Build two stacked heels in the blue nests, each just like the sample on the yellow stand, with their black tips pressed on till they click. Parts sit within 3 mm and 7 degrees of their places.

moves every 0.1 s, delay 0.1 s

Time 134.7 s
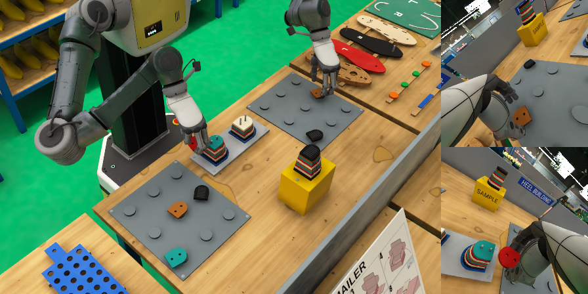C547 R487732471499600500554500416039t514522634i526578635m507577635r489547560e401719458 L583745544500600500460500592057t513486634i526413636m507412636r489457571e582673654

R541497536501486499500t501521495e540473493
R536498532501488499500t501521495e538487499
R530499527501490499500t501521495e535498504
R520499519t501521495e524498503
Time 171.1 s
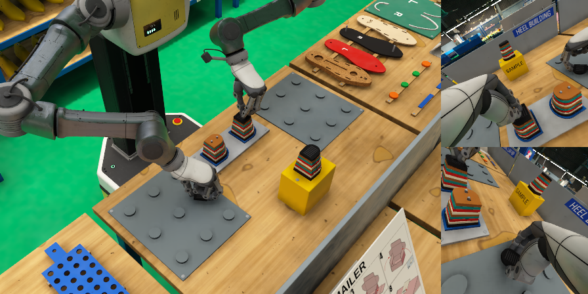C547 R489752441500600500599500488032t515526634i526575635m507574635r489545561e378689456 L520733500492599489427501568000t518454633i525446635m507449633r489453560e572679583

R500484503499501500500t501518496 L504491505504500498500t502483493
R500479509t501519496 L510488510508500493500t502483493
R499477515500505500500t501519495 L519489519509500491500t501487495i499505497m499501498r500501501
R499480518500512501500t501519495 L530494526t498507500i501488501m500485502r500502504e511486524
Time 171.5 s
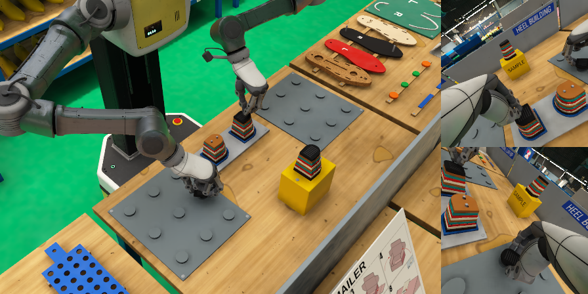C547 R490747442500600500599500487032t515526634i526574635m507574635r489546560e377687456 L522731501495600495427500568000t518454633i525446635m507449633r489453560e571675583

R500483521500517501500t501519495e502498499 L539499532t495530502i501469502m502466503r500501506
R502485522500519500500t501518495 L544502536t494538501i501470501m500462502r500503508
R501485522500519500500t501518495 L545502537i499475499m499474500r500502507
R499487523500519500500t501518495 L544503537i499488498
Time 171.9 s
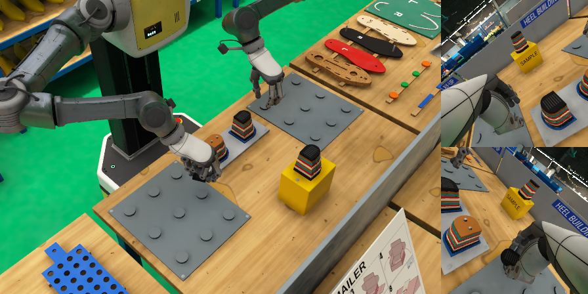C547 R490740450500600500594500466032t515526634i526575635m507574635r489546560e377685456 L537730513500600499427500568045t514479635i526419637m508417636r489456567e578671598

R499487523500520500500t500518496 L544503536e512499556
R500487523500520500500t500518496 L545503536
R501487523500517500500t500519496m499492498 L542503534
R501488523500512500500t500519495i499491498 L537503531
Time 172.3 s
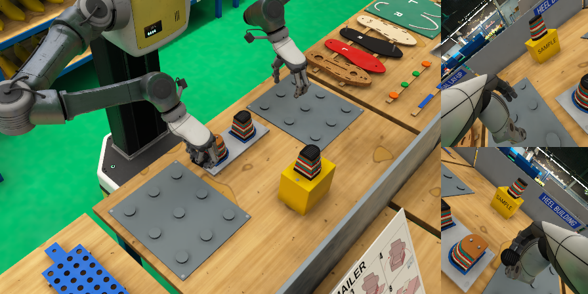C547 R489735459500600500581500441032t515526634i526574635m507574635r489546560e380687455 L556731528500600500427500568069t512491634i525407635m507406636r489457571e584671622

R500490521500507501500t500519495 L529502524
R499493517500503501500t500519495 L519501516
R499496511t500518495 L510500509
Rt500518495
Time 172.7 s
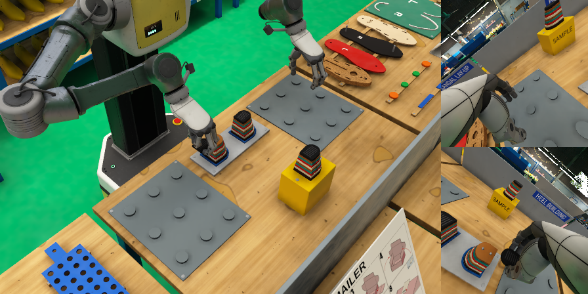C547 R490731467500600500573500431032t515526634i526575635m506574635r489546560e386688453 L568732538500600499427500568069t512492634i525407635m507406636r489457571e584671638

Rt500518495
Rt500518495
Rt500518495
Rt500518495
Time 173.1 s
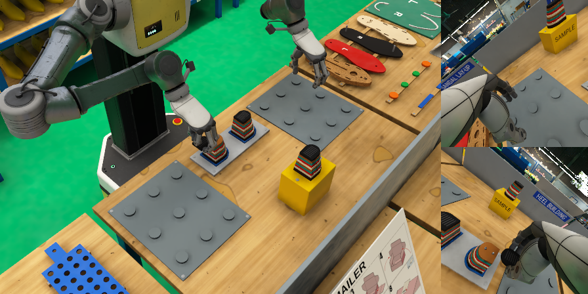C547 R490730468500600500573500432032t515526634i526575635m506574635r489546560e387687453 L569732539500600500427500568069t512492634i525407635m507406636r489457571e584671640

Rt500518495 L500500501500501500500
R499499501t500518495
R499499502t500518495i499490497
Rt500518495 L499499501
R499499501t500518495
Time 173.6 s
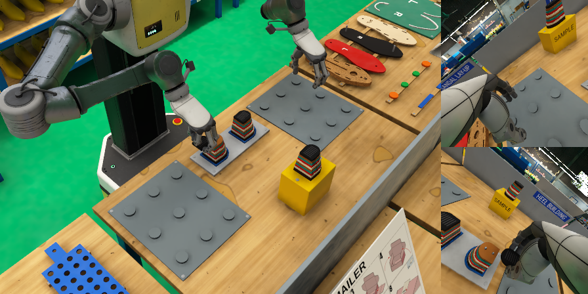C547 R489730468500600500573500432032t515526634i526575635m506574635r489546560e387687453 L569733539500600500427500569069t512492634i525407635m507406636r489457571e584671640

Rt499518495m500492497
R501499502t499518495
R508500510t499518495
R516500518t499519495
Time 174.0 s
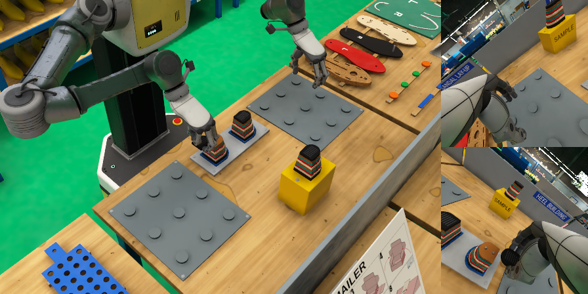C547 R489730468500600500573500432032t515526634i526574635m507574635r489546560e387687453 L569732539500600500427500569069t512492634i525407635m507406636r489457571e584671640

R519503521t499519495
R516505519t499519495
R510507513t499519495
R504506507t499519495
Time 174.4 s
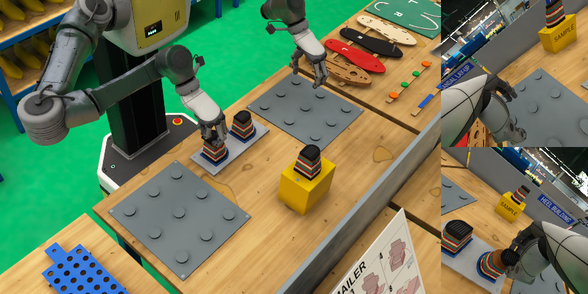C547 R496732475500600500573500432032t515526634i526574635m507574635r489546560e399692452 L569733539500600500427500569069t512492634i525407635m507406636r489457571e584671640

R500505502t499519495
R499504501t499519495i498490498
R499504500t499519495
R500503501t499519495
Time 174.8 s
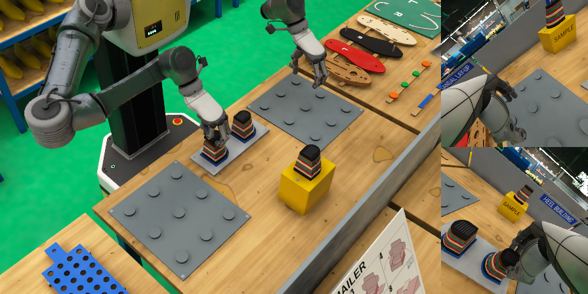C547 R497734477500600500573500432033t514525634i526575635m507575635r489546560e401695452 L569732539500600500427500569069t512492634i525407635m507406636r489457571e584671640

R500502501t499519495
R499501501t499519495
Rt499519495
R499500500t499519495
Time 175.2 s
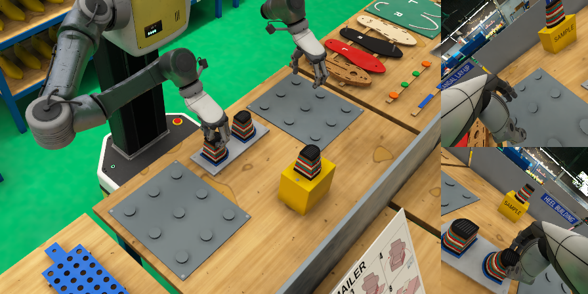C547 R498735477500600500573500432033t514525634i525575635m507575635r489546560e401696452 L569732539500600500427500569069t512492634i525407635m507406636r489457571e584671640

Rt499519495
Rt499519495
Rt499515497i499492498m500494498
R499499501t500505499i500497499m500498499
